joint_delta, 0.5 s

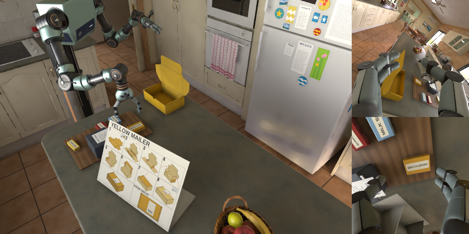R joints 21 28 90 24 -108 -38, 516 -418 129, 5 -7 -100, 80 60 0, 101, tips 0 -60 145, 12 58 147, -12 58 147. L joints 5 16 131 57 -57 102, 540 114 392, 72 -68 -11, -50 -63 60, 42, tips 0 30 145, 12 -29 147, -12 -29 146. Torso joints 878. Base. Camera 1032 -1390 942, -20 75 -63, 97 22 -4

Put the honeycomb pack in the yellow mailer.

R501497501496498500500t500500501i500500500m500500500 L500507498505505501501t500500500i500500500m500499500 B476423584
